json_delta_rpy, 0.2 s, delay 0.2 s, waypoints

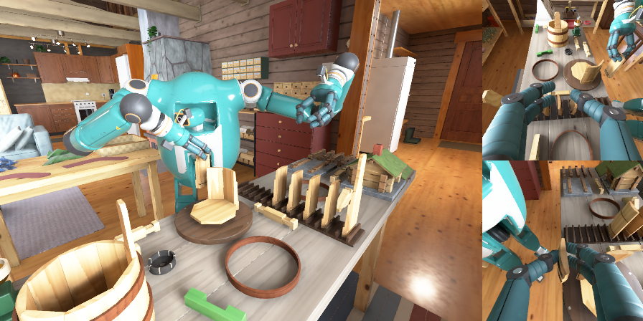R 365 21 170, -45 62 -65, 80 59 1, 4, tips 0 -11 145, 12 10 147, -12 11 147. L 457 317 278, 39 -67 -64, -87 -50 -1, 22, tips 0 20 145, 12 -19 147, -12 -19 147. Base. Camera 1045 46 364, -94 14 -31, 15 99 -1

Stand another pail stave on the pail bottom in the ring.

{"right": {"position": {"x": 39.8, "y": -24.7, "z": -18.8}, "rotation": {"roll": -0.2, "pitch": 0.5, "yaw": 0.5}, "grip": 0.00, "thumb": {"thumb_x": 0.0, "thumb_y": 28.6, "thumb_z": -18.2}, "index": {"index_x": 0.0, "index_y": -23.5, "index_z": -12.8}, "middle": {"middle_x": 0.0, "middle_y": -24.4, "middle_z": -12.1}}, "left": {"position": {"x": 0.4, "y": -0.1, "z": 0.3}, "rotation": {"roll": -0.1, "pitch": -0.2, "yaw": -0.4}, "thumb": {"thumb_x": 0.0, "thumb_y": 0.5, "thumb_z": 0.8}, "index": {"index_x": 0.0, "index_y": -0.4, "index_z": 0.2}, "middle": {"middle_x": 0.0, "middle_y": -0.4, "middle_z": 0.2}}, "base": {"forward": -0.1, "left": -0.3, "turn_left": 0.0}}
